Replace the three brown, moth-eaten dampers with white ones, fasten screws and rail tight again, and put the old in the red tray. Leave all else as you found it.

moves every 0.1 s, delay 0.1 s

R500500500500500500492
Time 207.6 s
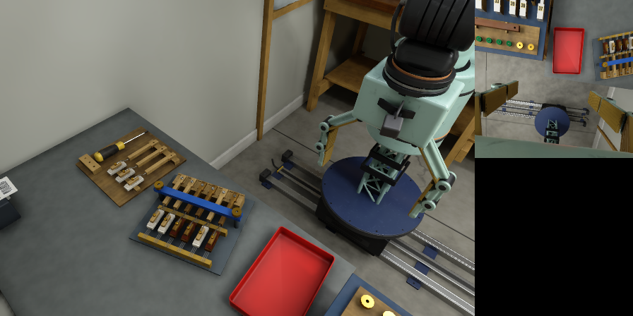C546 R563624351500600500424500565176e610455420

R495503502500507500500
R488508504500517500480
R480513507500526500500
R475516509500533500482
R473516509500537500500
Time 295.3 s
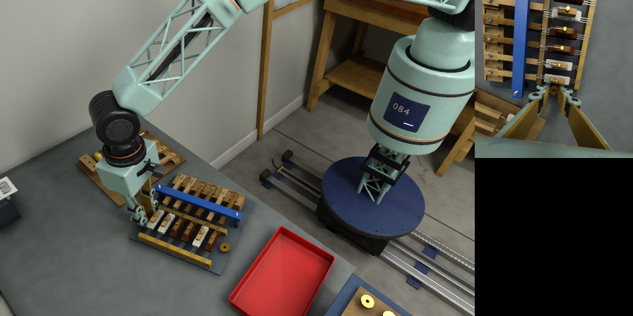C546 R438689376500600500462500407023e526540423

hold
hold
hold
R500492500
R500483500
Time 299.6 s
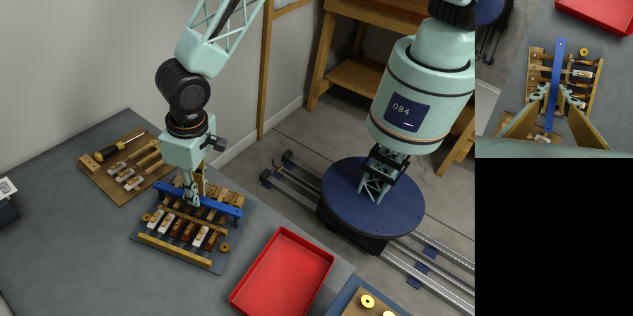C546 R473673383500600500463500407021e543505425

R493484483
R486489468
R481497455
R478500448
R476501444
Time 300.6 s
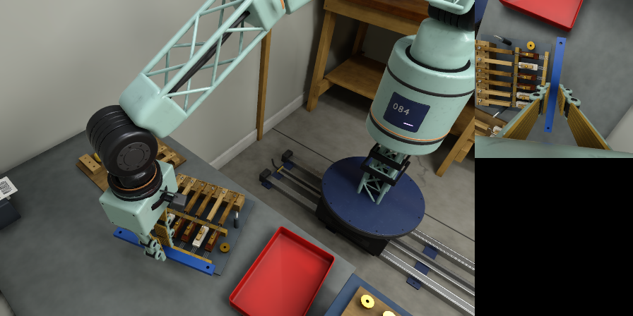C546 R456674342502600502463503407021e540534405

R498535498
R499528501
R500522501
R500518501
R500510501
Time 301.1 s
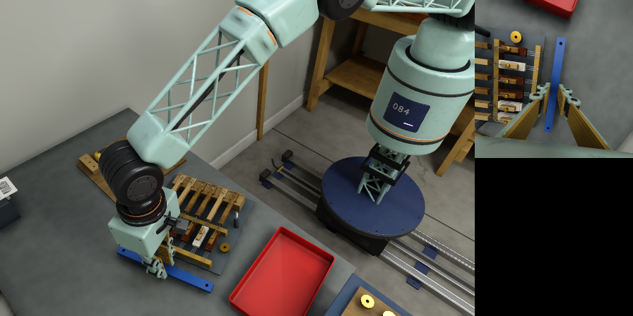C546 R456690340500600500463500407021e537546402

hold
hold
R500501500
R500501500500500500515
hold
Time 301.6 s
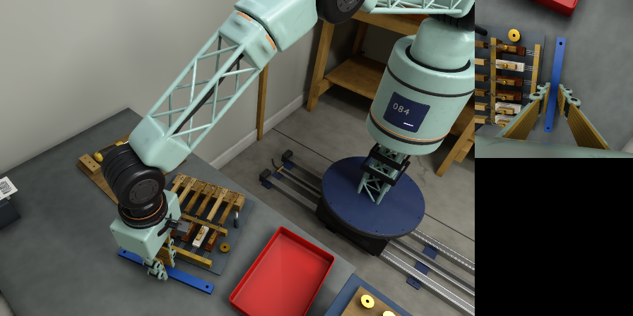C546 R456691341500600500463500407021e537547402

hold
hold
hold
hold
R500491500
R500481500500501500500
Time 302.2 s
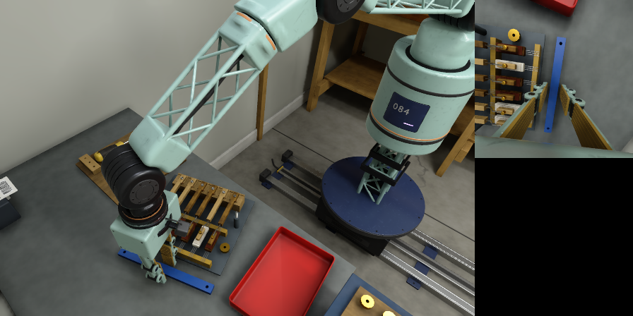C546 R456691341500600500463500407036e537547402

R500470500500507500500
R499465500500514500505
R499458501500524499500
R499455505500533499508
R497464517500537499500
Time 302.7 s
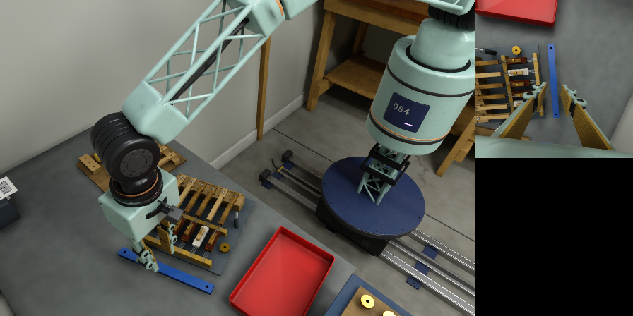C546 R455673341500600499438499421044e540536404

R494477530500537499504
R491491541500536499500
R490498548501536499503
R489499552501537499500
R488500552501537499504
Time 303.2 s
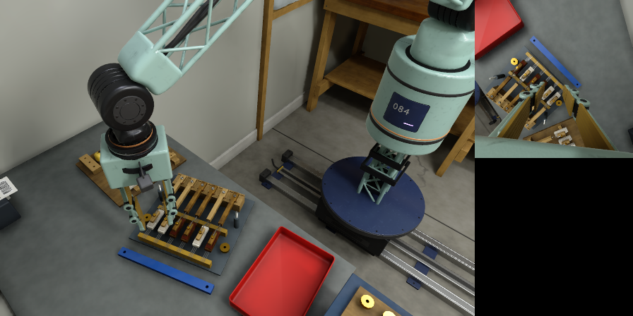C546 R452664358499600499403499474052e539522415

R489499551500537499500
R489500550501537500503
R490500549501535500500
R491500544501532499500
R493499535501525499500
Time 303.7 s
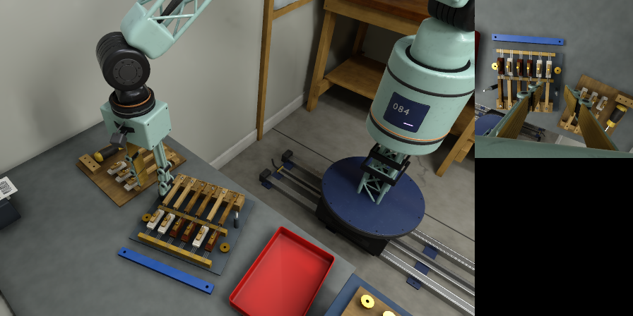C546 R445664389499600499413500549059e534514432

R495501522502516500500
R498500510502507500500
hold
hold
hold
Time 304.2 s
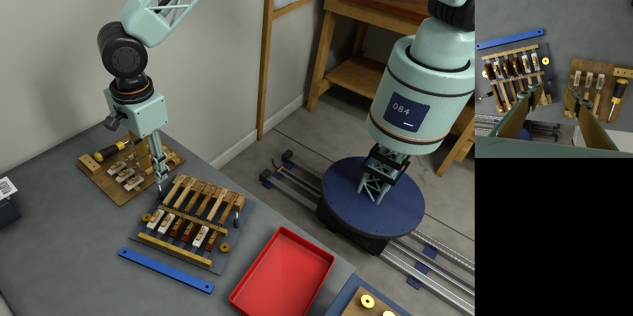C546 R443664397500600500425500567059e532512438

hold
hold
B500494500
B500483500
B500471500
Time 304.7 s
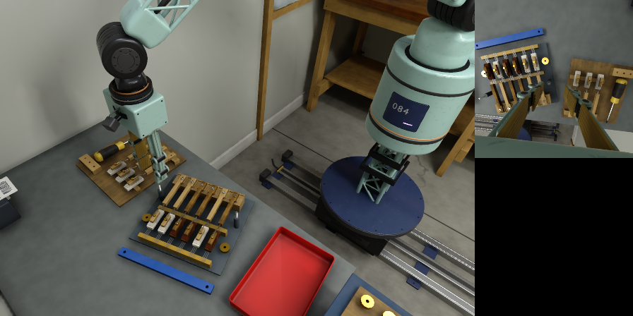C546 R443664397500600500425500566059e531512438

B499461499
B499453500
B500446500
B499442500
B499440499
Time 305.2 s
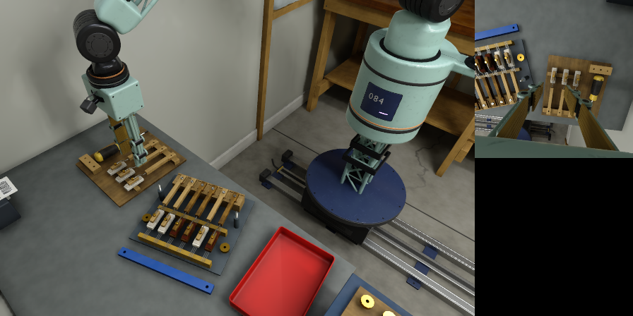C546 R423664415500600500425500566059e515512453

B500441499
B499444500
B499449500
B500456500
B500465500
